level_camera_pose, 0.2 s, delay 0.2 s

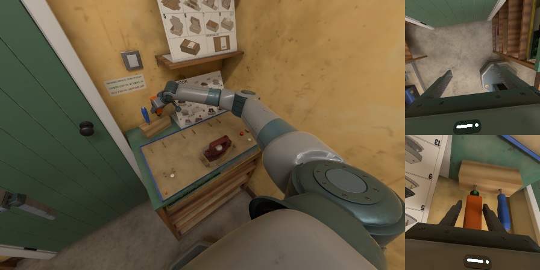R -282 479 719, -54 70 47, -65 0 -76, 64. L -532 480 88, 0 100 0, 83 0 56, 128. Base. Head -34 44. Camera 621, 0 70 71, 100 0 0
R430620430446570547435500424064 L367620272500600500583500556128 B500500500 E500500

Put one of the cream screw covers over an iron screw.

R445613417461586533435500424064
